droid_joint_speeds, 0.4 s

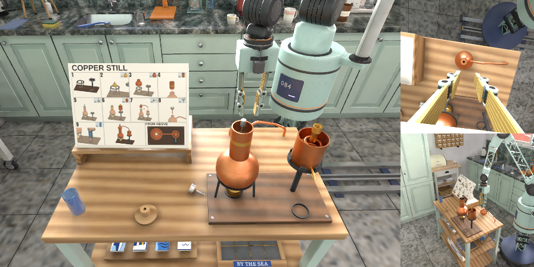R joints -5 31 137 4 12 -46, 538 52 186, 0 1 -100, -74 67 1, 42. Torso joints 151. Base. Camera 1178 471 702, -52 -55 -65, -73 69 0

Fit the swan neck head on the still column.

[0.17, 0.20, 0.09, 0.13, -0.30, -0.57, 0.76, 0.000, 0.000, 0.000, 0.000]
